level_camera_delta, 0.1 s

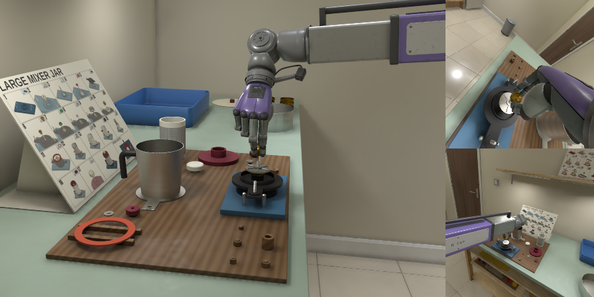R 85 282 920, 0 100 0, -24 0 -97, 19, tips 15 30 122, 24 64 123, 7 64 122, -8 28 65, -17 31 56. Base. Camera 406, 1 30 95, 100 -2 0

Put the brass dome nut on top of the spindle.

R499502501500500500486t502515495i498491498m499493498r500500499l501500501 B500500500
